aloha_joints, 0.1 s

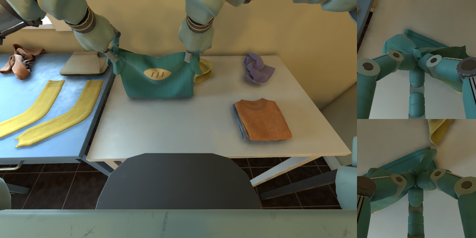R joints 116 21 -98 108 -132 98 23, 556 -46 1024, 57 0 -82, -67 -58 -47, 2, tips 0 -10 143, 8 4 142, -7 3 142. L joints 100 46 -76 116 -145 114 -5, 554 216 1025, 58 0 -82, 67 -57 48, 1, tips 0 10 143, 7 -4 142, -7 -3 142. Torso joints 258. Base. Head 0 54. Camera 99 1 1284, 58 0 -82, 0 -100 0
[1.749, 0.809, -1.332, 2.031, -2.532, 1.985, -0.080, 0.01, 0.000, 0.010, 0.143, 0.007, -0.004, 0.142, -0.007, -0.003, 0.142, 2.027, 0.370, -1.713, 1.880, -2.297, 1.710, 0.395, 0.01, 0.000, -0.010, 0.143, 0.008, 0.004, 0.142, -0.007, 0.003, 0.142, 0.258, 0.000, 0.000, 0.000, 0.000, 0.948]

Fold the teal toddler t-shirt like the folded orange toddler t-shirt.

[1.737, 0.821, -1.334, 2.067, -2.539, 1.988, -0.058, 0.20, 0.000, -0.015, 0.125, -0.023, 0.013, 0.114, 0.023, 0.013, 0.114, 2.021, 0.374, -1.716, 1.919, -2.309, 1.716, 0.428, 0.19, 0.000, 0.015, 0.126, -0.020, -0.012, 0.116, 0.023, -0.013, 0.114, 0.259, 0.000, 0.000, 0.000, 0.001, 0.948]
